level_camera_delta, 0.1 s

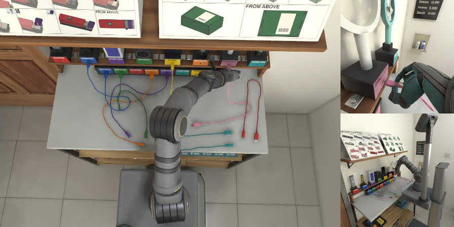R 244 1018 497, 8 79 61, 99 0 -13, 4, tips 14 27 90, 16 48 92, 5 38 52. Base. Camera 1145, 0 96 29, 100 0 0

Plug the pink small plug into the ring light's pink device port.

R500500501501500501496t501506497i501493496m500500500 B500500500
